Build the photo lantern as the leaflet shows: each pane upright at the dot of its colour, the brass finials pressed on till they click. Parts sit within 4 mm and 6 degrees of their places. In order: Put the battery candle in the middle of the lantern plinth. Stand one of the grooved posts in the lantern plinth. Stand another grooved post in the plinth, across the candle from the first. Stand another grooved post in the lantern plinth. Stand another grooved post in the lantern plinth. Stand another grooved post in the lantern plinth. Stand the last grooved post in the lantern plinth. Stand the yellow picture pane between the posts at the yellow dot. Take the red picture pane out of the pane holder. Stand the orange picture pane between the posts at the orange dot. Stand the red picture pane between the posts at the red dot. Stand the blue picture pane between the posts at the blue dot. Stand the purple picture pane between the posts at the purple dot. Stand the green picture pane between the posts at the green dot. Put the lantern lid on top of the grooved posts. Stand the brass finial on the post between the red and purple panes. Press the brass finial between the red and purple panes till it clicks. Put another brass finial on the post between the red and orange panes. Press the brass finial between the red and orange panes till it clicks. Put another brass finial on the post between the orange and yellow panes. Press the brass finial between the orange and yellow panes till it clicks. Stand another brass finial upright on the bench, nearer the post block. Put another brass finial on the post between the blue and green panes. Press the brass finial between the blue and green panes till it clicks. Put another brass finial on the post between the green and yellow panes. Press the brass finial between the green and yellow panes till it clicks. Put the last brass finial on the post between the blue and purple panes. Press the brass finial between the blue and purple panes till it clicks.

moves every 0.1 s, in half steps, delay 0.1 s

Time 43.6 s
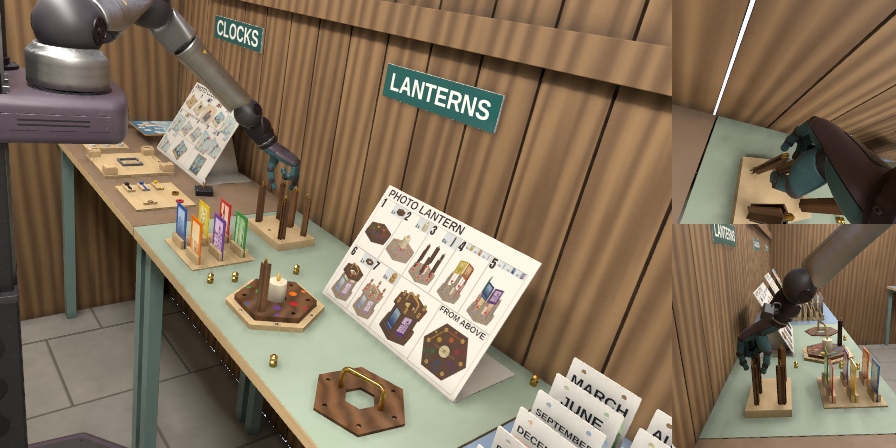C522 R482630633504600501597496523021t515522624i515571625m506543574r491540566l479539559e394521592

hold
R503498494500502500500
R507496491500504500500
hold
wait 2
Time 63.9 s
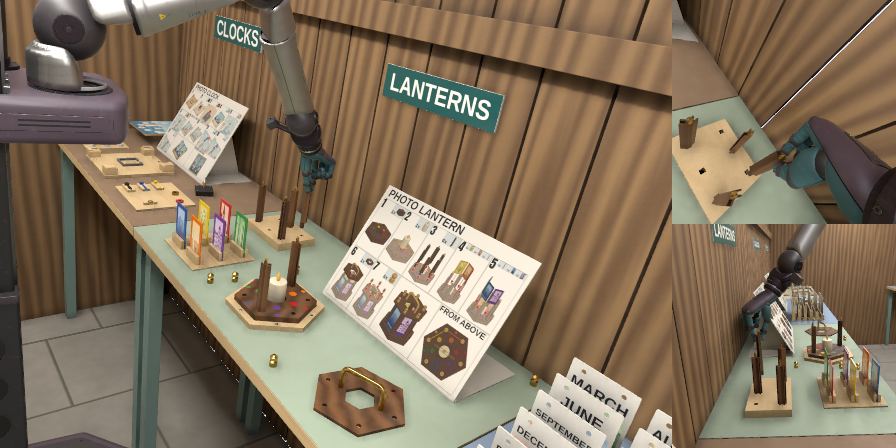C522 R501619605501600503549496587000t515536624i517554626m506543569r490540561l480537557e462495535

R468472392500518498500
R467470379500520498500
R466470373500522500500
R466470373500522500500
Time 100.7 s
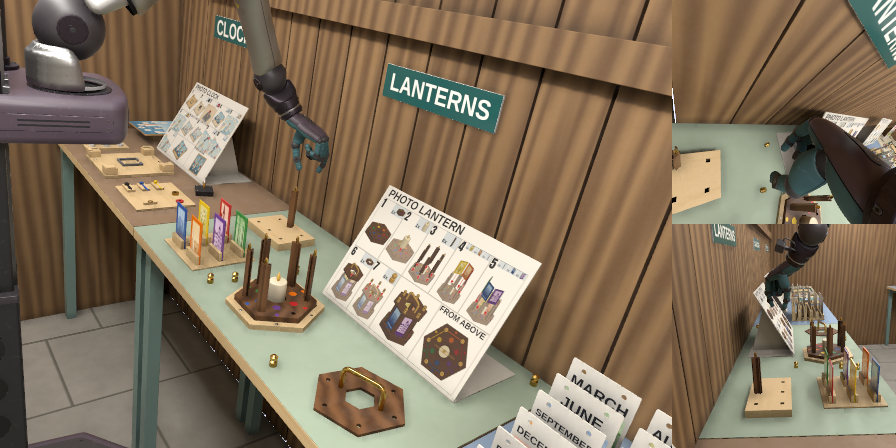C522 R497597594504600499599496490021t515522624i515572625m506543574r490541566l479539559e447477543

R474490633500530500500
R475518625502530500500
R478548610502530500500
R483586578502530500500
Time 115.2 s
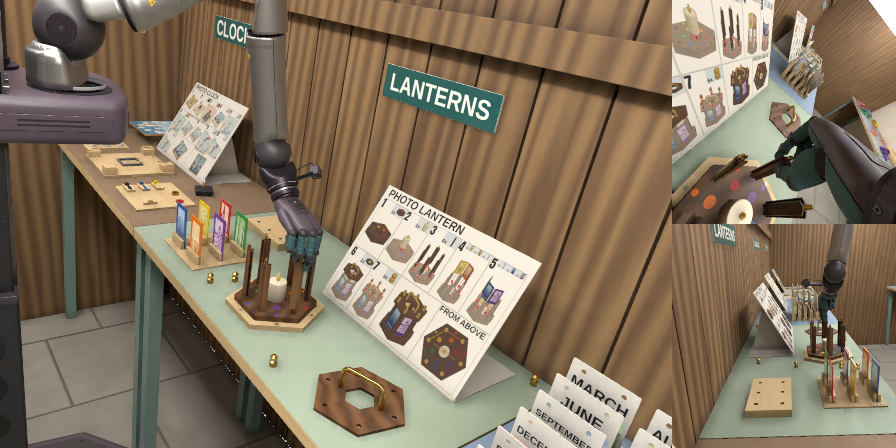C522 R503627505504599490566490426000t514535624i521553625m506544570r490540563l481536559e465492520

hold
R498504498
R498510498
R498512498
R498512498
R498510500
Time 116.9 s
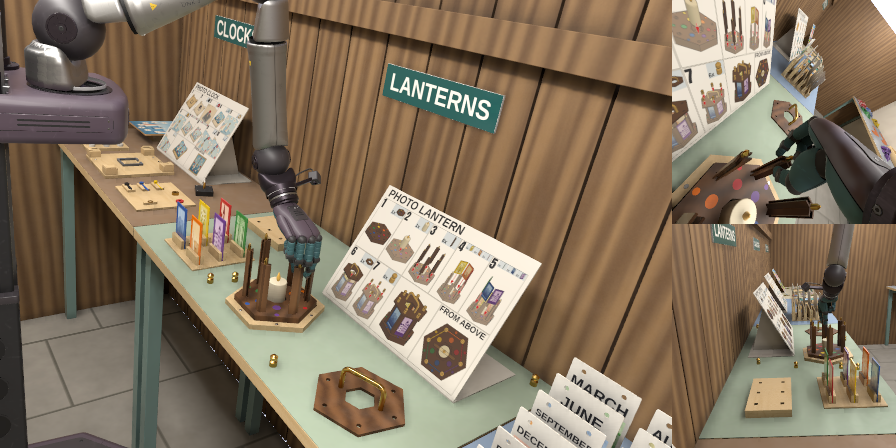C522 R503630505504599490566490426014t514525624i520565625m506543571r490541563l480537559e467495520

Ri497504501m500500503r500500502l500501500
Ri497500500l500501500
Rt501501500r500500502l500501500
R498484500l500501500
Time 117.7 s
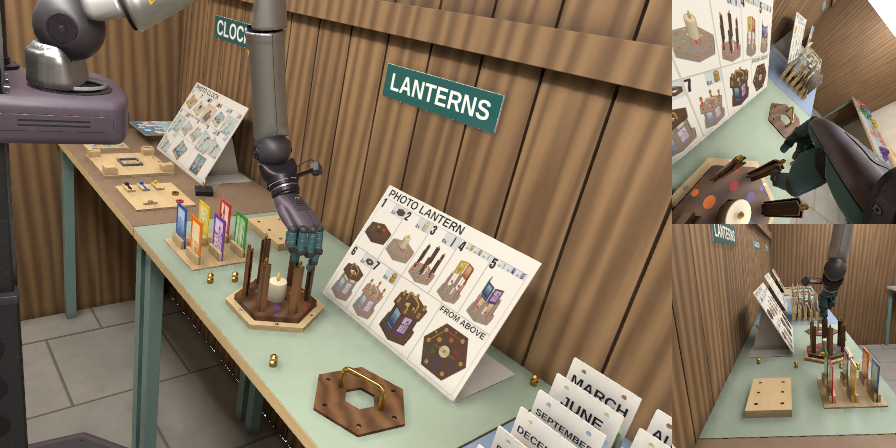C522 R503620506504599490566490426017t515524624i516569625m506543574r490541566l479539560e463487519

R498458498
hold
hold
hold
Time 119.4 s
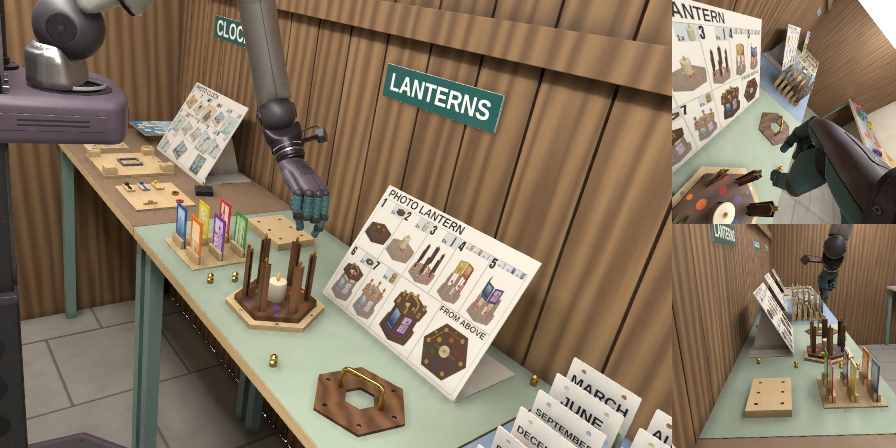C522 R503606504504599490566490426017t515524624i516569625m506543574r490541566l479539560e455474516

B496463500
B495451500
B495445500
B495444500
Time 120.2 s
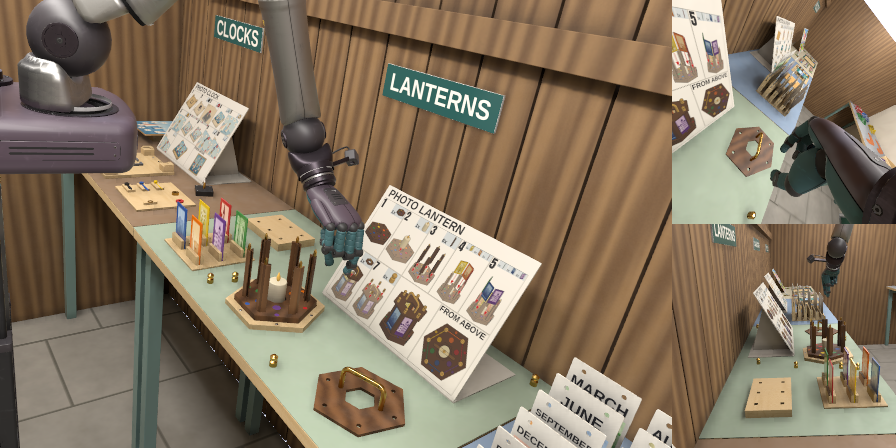C522 R520607467504599491566491426017t515524624i516569625m506543574r490541566l479539560e471474480

hold
hold
hold
hold
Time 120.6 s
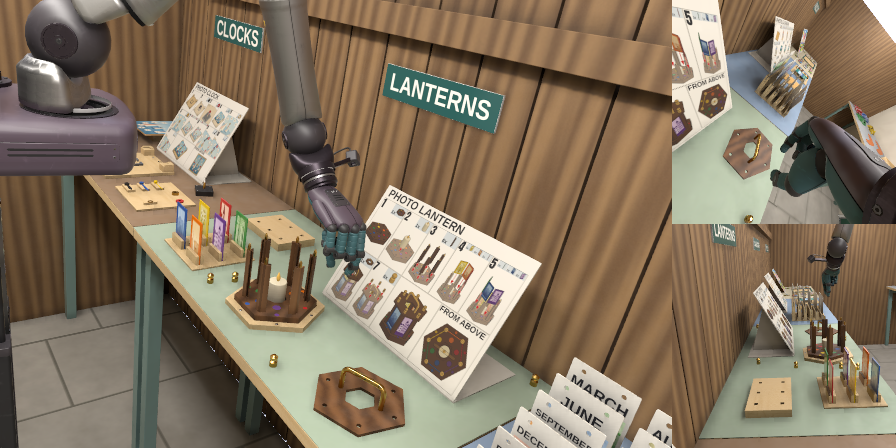C522 R519607469504599490566490426017t515524624i516569625m506543574r490541566l479539560e471474480

hold
hold
hold
hold
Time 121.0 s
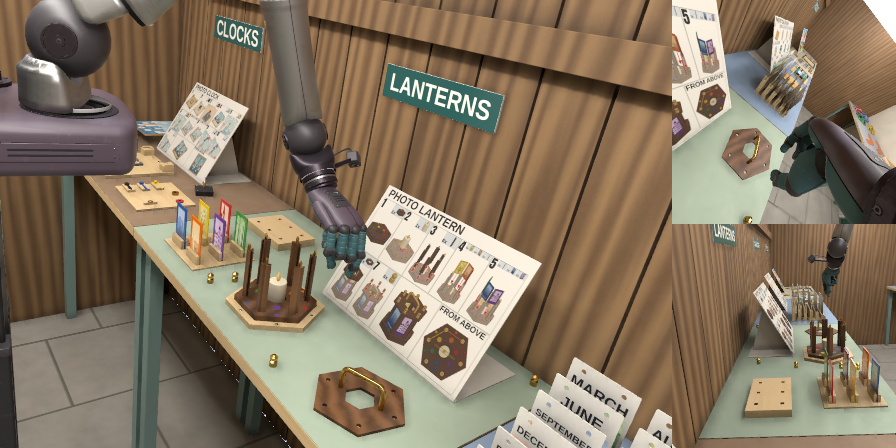C522 R519607468504599490566490426017t515524624i516569625m506543574r490541566l479539560e471474480

Ri499501500
Rt500494501i500508502m500500507
Rt500483502i502517503m499504525
Rt500471500i505528500m498528544
Rt500470498i508528497m499552543
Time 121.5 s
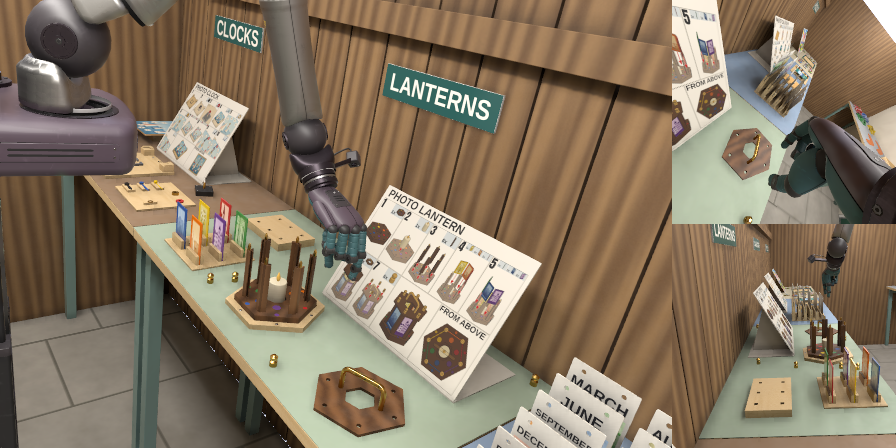C522 R519607468504599490566490426057t515503626i518592627m504557611r490541566l479539560e471474480

Rt500479497m501556525
Rm502534506
Rm502517499
hold
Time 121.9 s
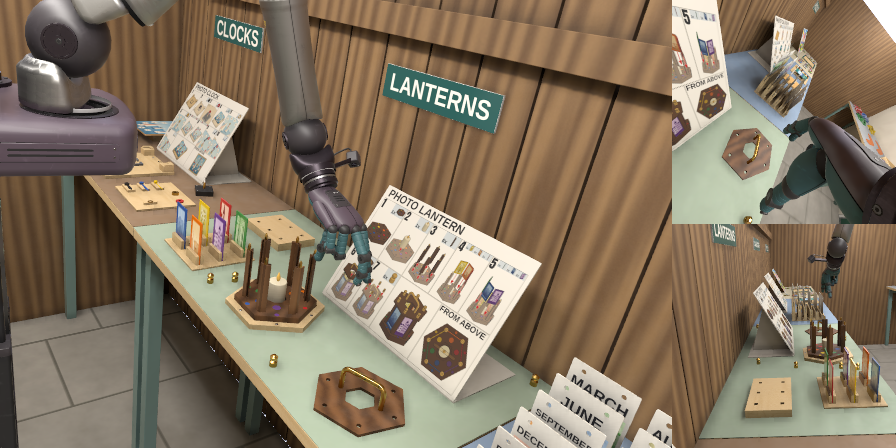C522 R519607468504599490566490426096t515488623i524605624m506604625r490541566l479539560e471474480

R494500505500498500500t500508501i500489501m500492500
R480502524500490500500t500517501i500485501m500488500
R462504548500482500500i500486500m500489500
R443508576502472500500t500513500i500489500m500488500
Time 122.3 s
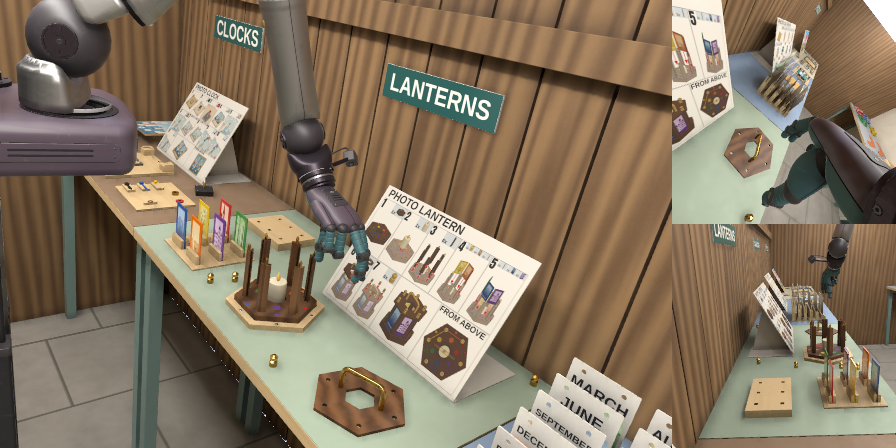C522 R516607473505599491571490430073t515504624i523590625m506593625r490541566l479539560e470474481

R430510593502466500500t500514500i500488500m500488500
R423512604502462500500t500515500i500487500m500488500
R423512606502462500500t500513500i500488500m500488500
R421512606502462500500t500510500i500488500m500488500
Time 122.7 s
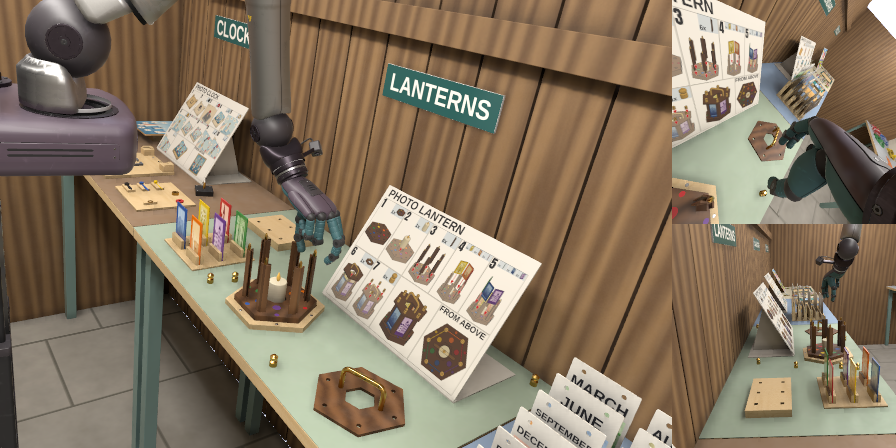C522 R505609489506600493583491445045t515518624i523576625m506580626r490541566l479539560e468474490

R421512606502462500500t500508500i500495500m500488500e491512551
R421512606502460500500t500502500i500495500m500494500
R423512606502460502500t500502500i500497500m500496500
R423512604502460502500i500498500m500498500
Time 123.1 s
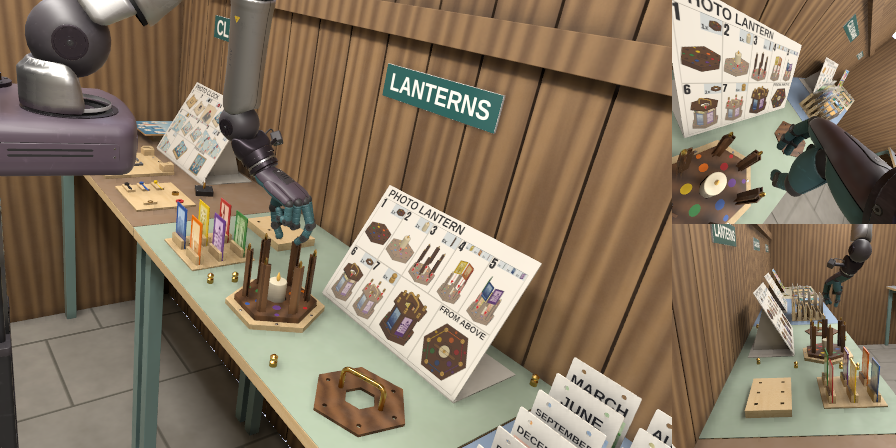C522 R490611510508600495595491469029t515524624i523568625m506568626r490541566l479539560e466476500

R423512604500462502500t500499500i500499500
R421512604500460500500t500504499i500497499m500497499r500500499
R421512606502460500500t500502500i500499500m500500499
R421512604502460502500m500501500
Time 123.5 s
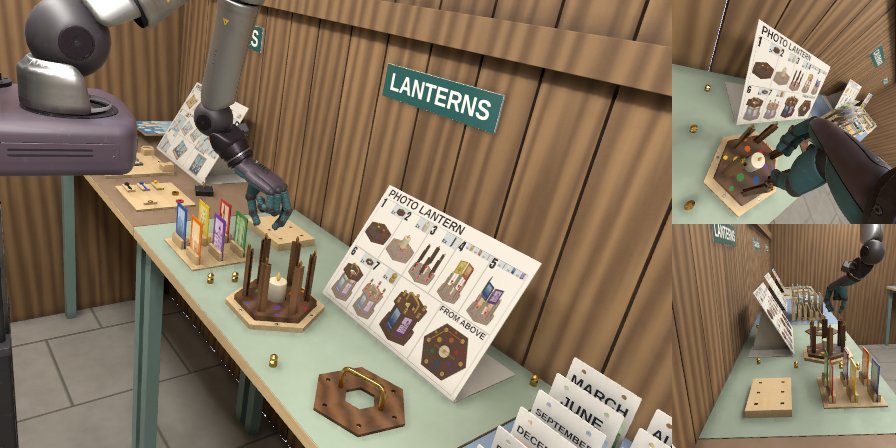C522 R478614526508600497599492489025t515527624i523566625m506566625r490541566l479539560e462480511

R423512606502462502500e477524554
R425512603502462502500i500501500
R423512604502462502500
R423512604502460502500
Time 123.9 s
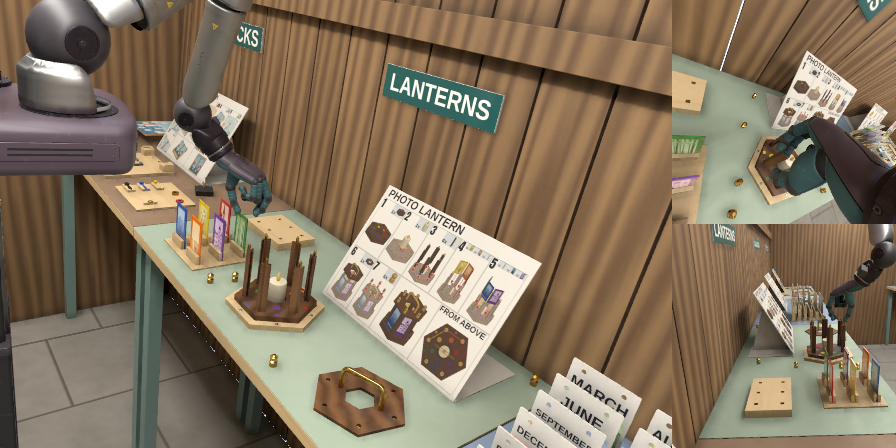C522 R465616545508600499599493512026t515527624i524567625m506568625r490541566l479539560e457484521

R423512604502460502500
R423512606502460502500
R423512604502462500500
R423510604500462500500
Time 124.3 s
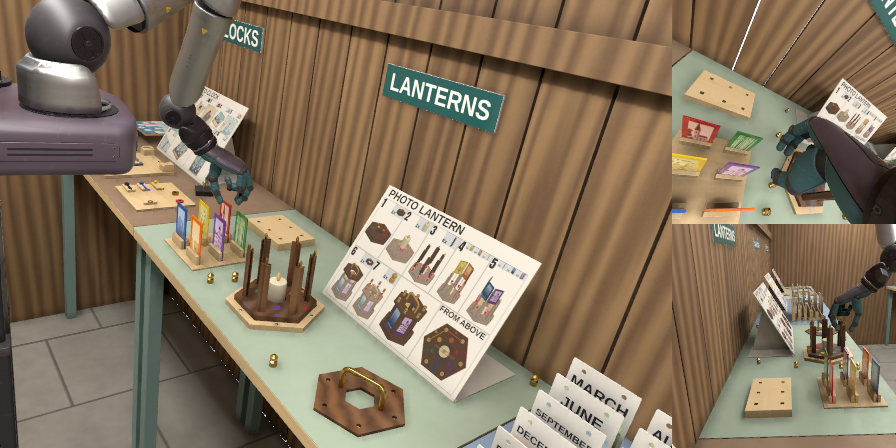C522 R450619566507600502592493538026t515526624i524567625m506568625r490541566l479539560e450488529

R425512601500462502500
R428516595500462502500e473530535
R439522582502468502500
R459534554502476502500
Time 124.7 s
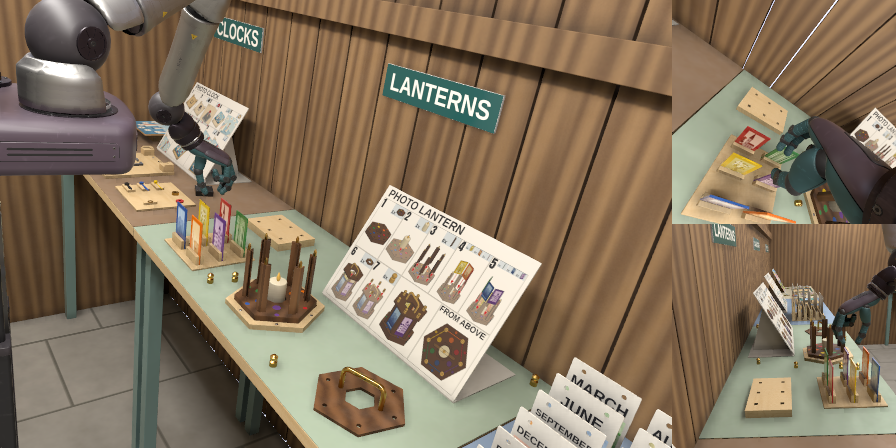C522 R439621581506600502584494555026t515526624i524567625m506568625r490541566l479539560e445493536

R479538528
R493530507502494500500
hold
hold
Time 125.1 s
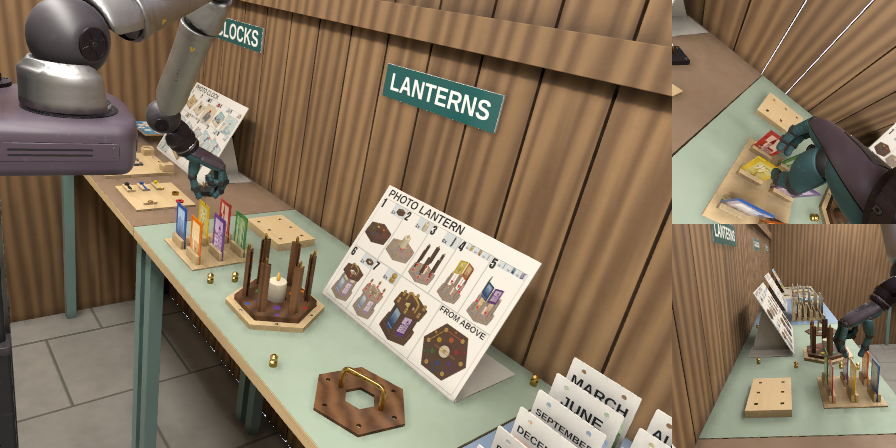C522 R437627585505600504580494559026t515526624i524567625m506568625r490541566l479539560e444498539

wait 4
R500498496
hold
hold
R500512496
R498528496500498500500
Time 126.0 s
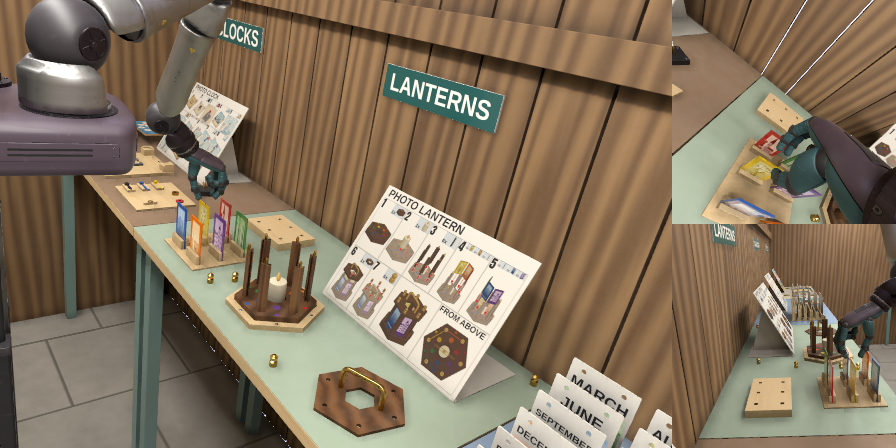C522 R437627585505600504580494560026t515526624i524567625m506568625r490541566l479539560e444498539

R498538496
R498534498
R500522498
R500510498
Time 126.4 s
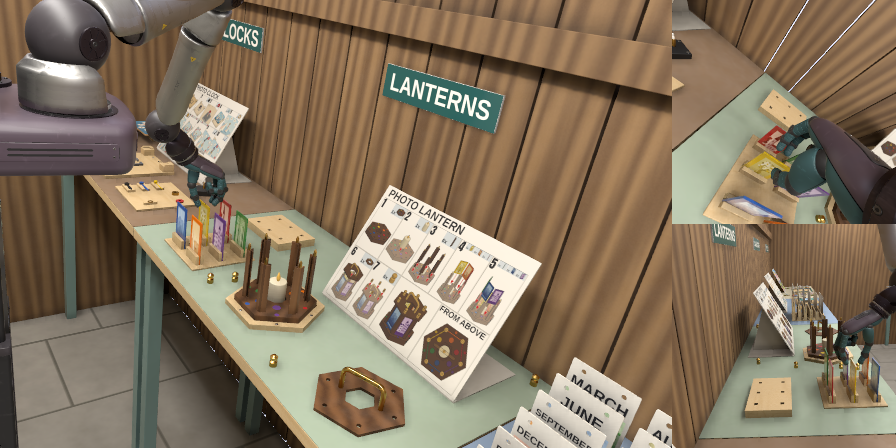C522 R437633585505600504580494560026t515526624i524567625m506568625r490541566l479539560e444504541

hold
hold
hold
R498500498t500505500i500495500m500495500
R496502498
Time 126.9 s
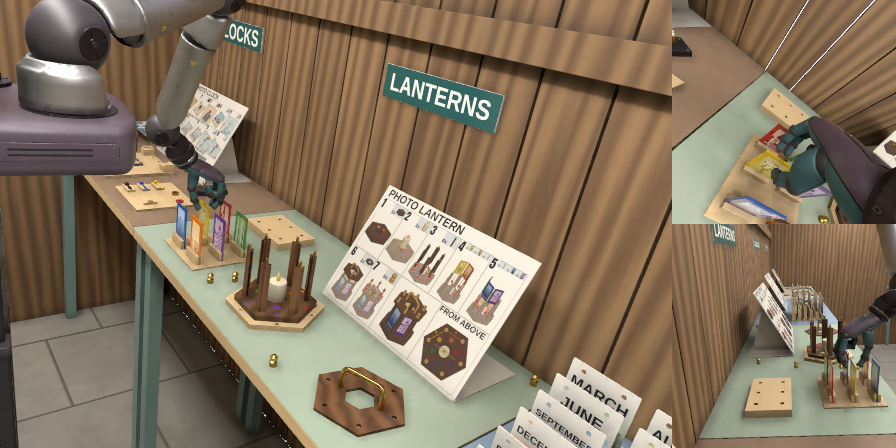C522 R437634585505600504580494560024t515527624i524567625m506567625r490541566l479539560e444504542

Rt500505500i500495500m500495500
Rt500504500i500495500m500495500
Rt500504500i500495500m500495500
Rt500504500i500495500m500495500
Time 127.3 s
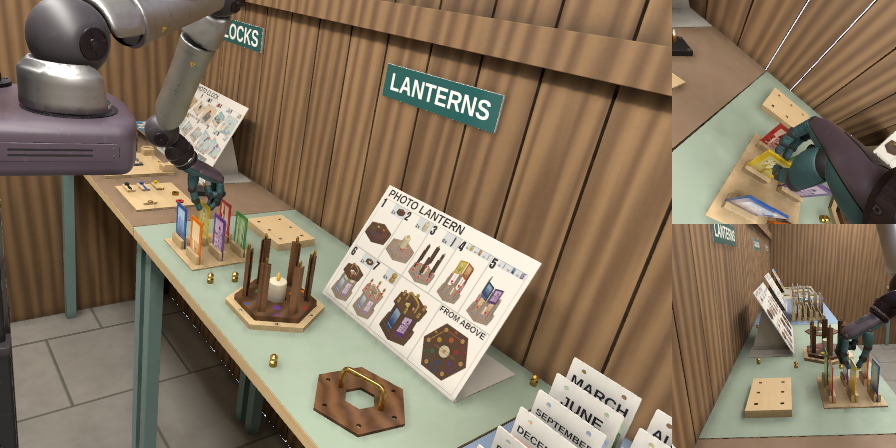C522 R436634585505600504580494560010t515534624i524559625m506559626r490541566l479539560e444505542

Rt500504500i500495500m500494500
Rt500504500i500495500m500495500
Rt500504500i500494500m500494500
Rt500505500i500495500
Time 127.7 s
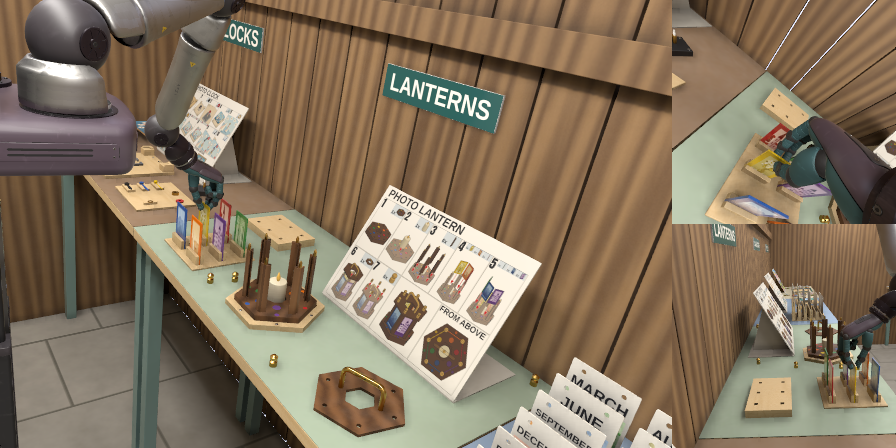C522 R436634585505600504580494560001t515537625i524553626m506553626r490541566l479539560e444505542

Rt500505499i499497499m500497499
Rt501516494i498494497m499494496r500500498l500500498
Rt503525488i497489494m499489493r500500497
Rt503527487i497487494m499487492l501500497
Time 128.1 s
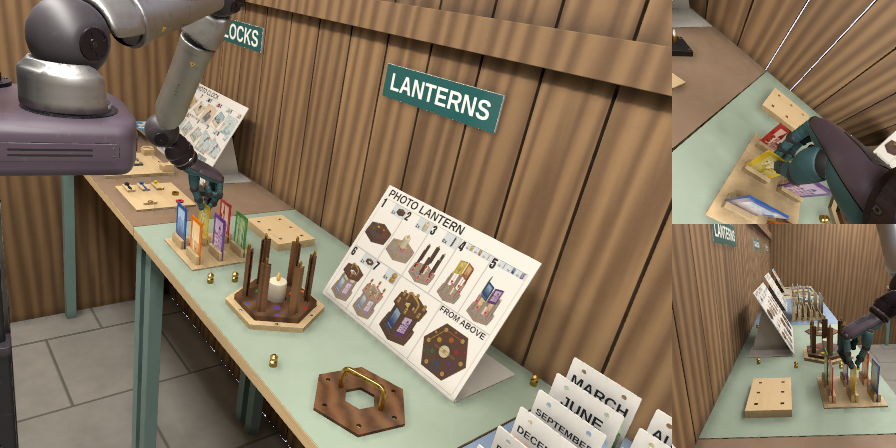C522 R436634585505600504580494560000t515540624i524553625m507552625r490541563l479539558e444505542

Rt503527487i497485493m498486492r500500497l501501497
Ri496486494r500500497
Rl502498501
Rl502498501
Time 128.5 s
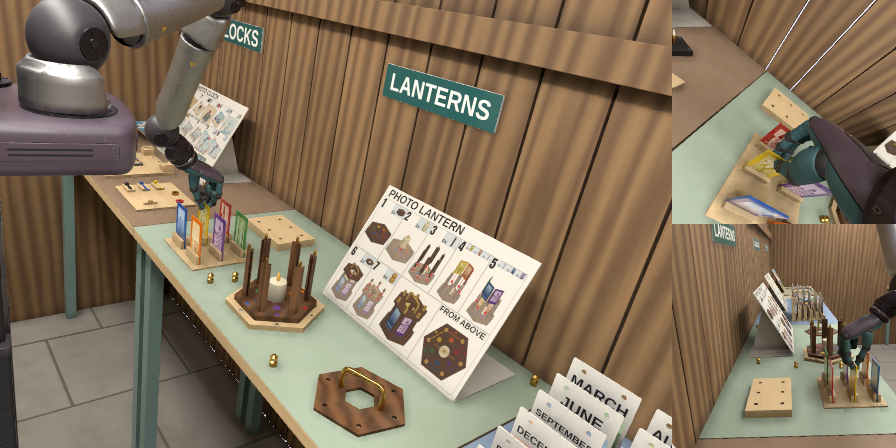C522 R436634585505600504580494560000t516540624i522552625m509552625r490541561l480538556e444505542

hold
Rl501498502
Rm496488494
Rl501498502
hold
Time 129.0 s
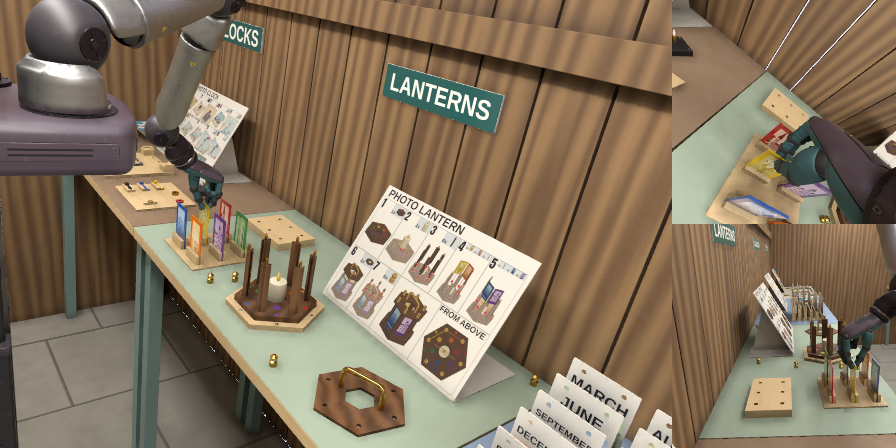C522 R436634585505600504580494560000t515540624i521552625m505552625r490540561l481536558e444505542

hold
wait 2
R498476496
R498450496
R500420498
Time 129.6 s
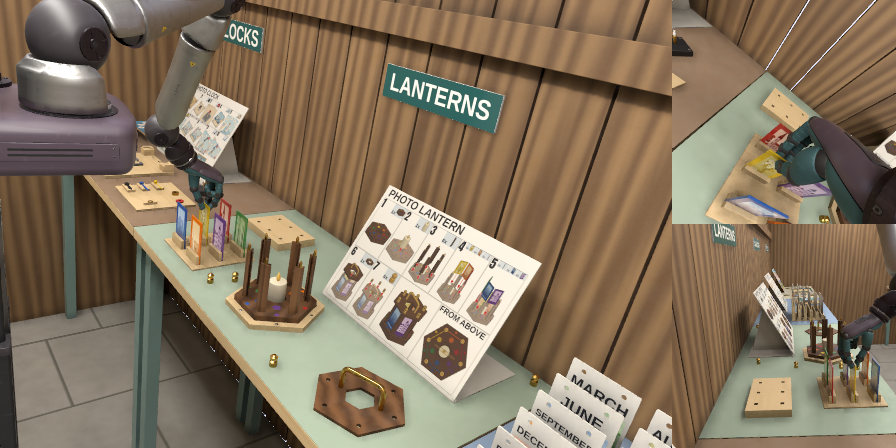C522 R436632585505600504580494560000t514540624i521552625m503552625r490540561l481535559e444502541

R500400498
R500388498
R500388496e493406448
R498406496
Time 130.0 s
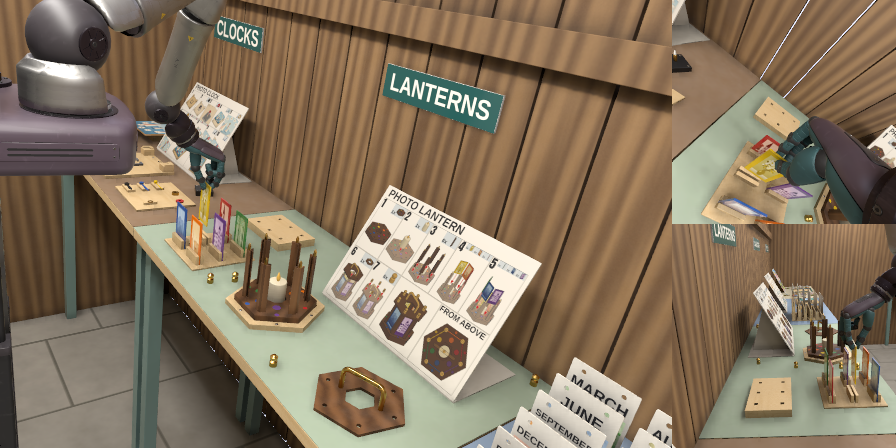C522 R436616585505600504580493560000t514540624i521553625m503552625r490540561l481535559e442486534

R500430496
R500460498
hold
hold
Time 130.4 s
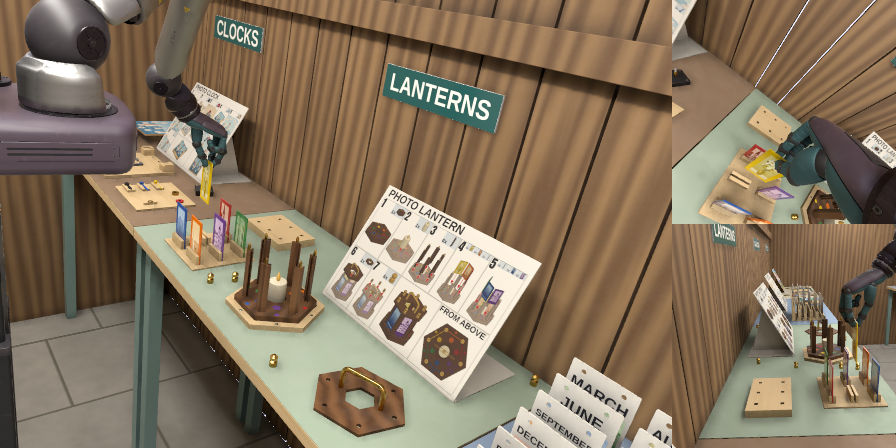C522 R436604585505600504580494560000t514540624i521553625m503552625r490540561l481535559e441479529

R498498496
hold
hold
hold
R518488478500492500500
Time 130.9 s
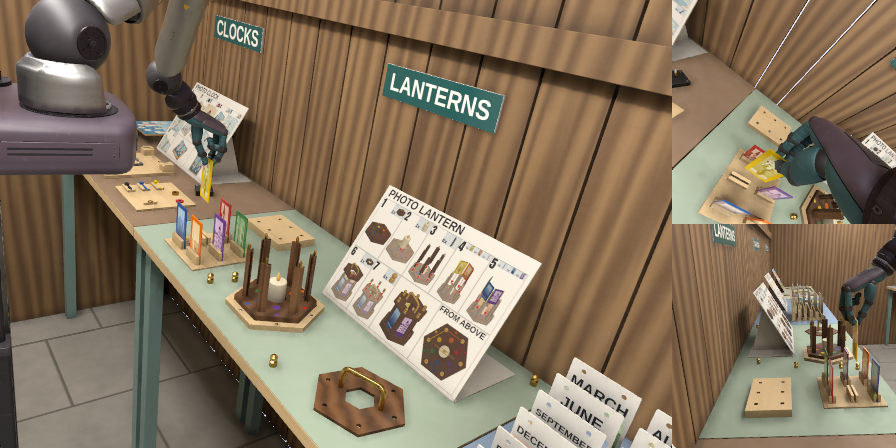C522 R436604585505600504580494560000t514540624i521553625m503552625r490540561l481535559e441478529

R538478458500482500500
R566468434502472500500
R580464414502466500500
R587462404500464500500
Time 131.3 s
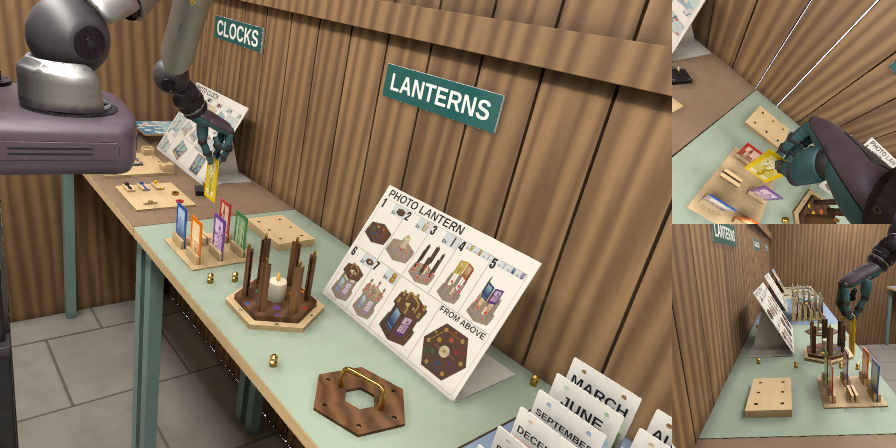C522 R444601578505600505572493569000t514540624i521553625m503552625r490540561l481535559e447471518

R587462400500464500500e556456370
R587464400500464500500
R589464399502464500500
R585462404502462500500
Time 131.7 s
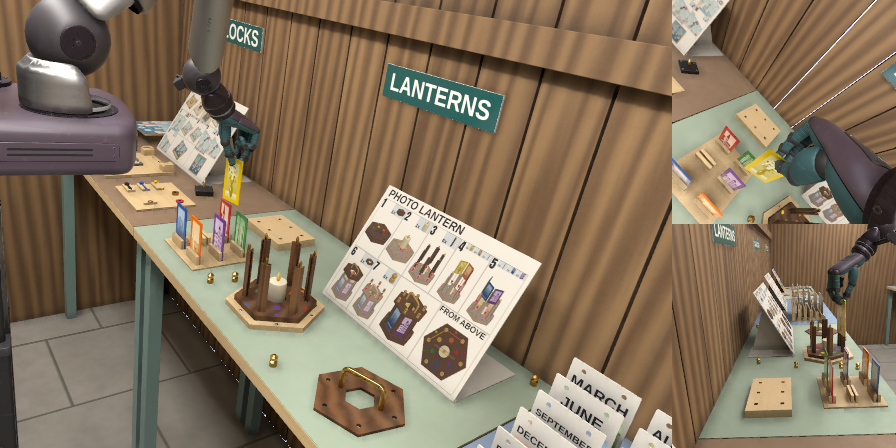C522 R459594562504600506556493583000t514540624i521553625m503551625r490540561l481535559e456464495

R584460408502462500500
R580460414500460500500
R579458420500458500500
R574460429500454500500
